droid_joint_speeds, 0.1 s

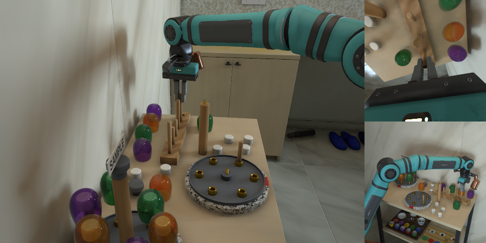R joints 44 24 75 0 81 58, 668 -575 897, 0 0 -100, 98 -19 0, 11. Camera 620 371 1316, 4 -88 -47, -100 -4 0

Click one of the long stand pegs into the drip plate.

[0.00, 0.00, -0.05, 0.00, 0.05, 0.00, 1.00]
